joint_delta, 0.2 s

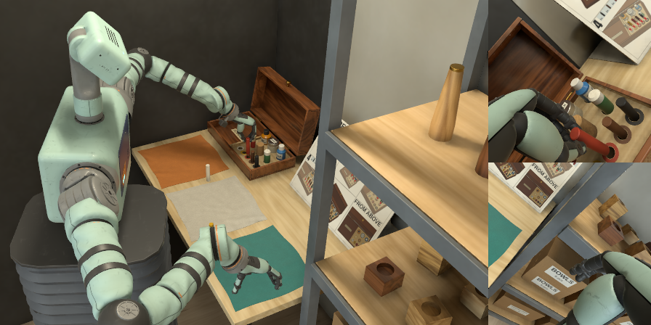R joints 34 81 -44 135 64 -73 81, 400 -258 202, 0 0 -100, 99 17 0, 81, tips 13 -10 103, 18 89 104, 3 90 105. L joints 6 85 -29 98 58 -34 56, 433 512 111, 6 -1 -100, -98 -19 -6, 2, tips 12 -29 104, 17 -48 105, 4 -39 103. Torso joints 297. Base. Camera 313 -1149 1218, 5 81 -59, 100 -6 0

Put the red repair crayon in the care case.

Rt500500500i500500500m500500500 L508497491489516509483498t502491497i500508497m500500500 B500500500
